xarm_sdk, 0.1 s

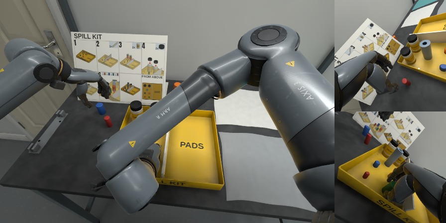R 373 0 37, 11 -5 -99, 95 -28 12, 28, tips 17 27 123, 26 71 125, 6 71 125, -15 71 121. L 596 141 146, 0 0 -100, -65 76 0, 47, tips 17 -15 123, 26 -78 125, 6 -78 124, -15 -79 121. Base. Head -11 46. Camera 131 -17 519, 68 -14 -72, -20 -98 0
right.set_servo_cartesian([373.1, -0.1, 36.5, 173.0, 0.7, 73.8])
right.set_gripper_position(247)
right.move_thumb(16.8, 26.7, 122.6)
right.move_index(25.7, 70.7, 124.7)
right.move_middle(5.6, 71.3, 124.7)
right.move_ring(-14.7, 70.8, 120.8)
left.set_servo_cartesian([595.6, 140.8, 145.8, -179.8, -0.1, -139.4])
left.set_gripper_position(415)
left.move_thumb(17.0, -14.8, 123.0)
left.move_index(26.4, -78.4, 124.6)
left.move_middle(5.6, -78.0, 124.3)
left.move_ring(-15.4, -78.9, 121.1)
base.move(0.0, 0.0, 0.0)
head.move(-11.5, 45.7)

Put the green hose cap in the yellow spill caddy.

right.set_servo_cartesian([370.3, 1.2, 36.3, 173.0, 0.7, 73.9])
right.set_gripper_position(337)
right.move_thumb(17.6, 16.9, 123.5)
right.move_index(25.5, 70.5, 124.7)
right.move_middle(5.6, 70.9, 124.5)
right.move_ring(-14.9, 71.0, 120.7)
left.set_servo_cartesian([594.6, 141.2, 146.3, -179.8, -0.1, -139.4])
left.set_gripper_position(416)
left.move_thumb(17.1, -14.6, 123.0)
left.move_index(26.2, -78.5, 124.5)
left.move_middle(5.6, -77.5, 124.3)
left.move_ring(-15.8, -79.0, 121.1)
base.move(-0.1, 0.0, 0.0)
